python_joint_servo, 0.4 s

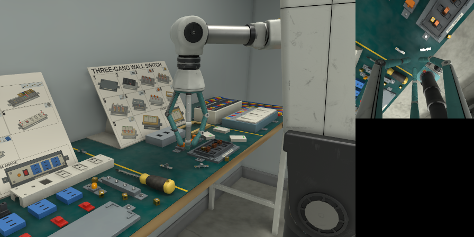R joints 53 65 -63 120 -107 91 45, 381 -247 85, 0 0 -100, -99 -11 0, 26, tips 0 -19 199, 17 9 200, -17 10 199. Torso joints 397. Base. Camera -28 353 359, 57 -77 -27, -80 -59 1
arm.servo_j([0.933, 1.139, -1.099, 2.094, -1.868, 1.585, 0.782])
arm.gripper.move(0.026)
arm.move_thumb(0.000, -0.019, 0.199)
arm.move_index(0.017, 0.009, 0.200)
arm.move_middle(-0.017, 0.010, 0.199)
torso.move(0.397)
base.move(0.000, 0.000, 0.000)

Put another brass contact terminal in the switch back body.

arm.servo_j([0.980, 0.815, -1.182, 2.160, -1.956, 1.732, 1.047])
arm.move_index(0.016, 0.009, 0.200)
arm.move_middle(-0.017, 0.009, 0.199)
torso.move(0.398)
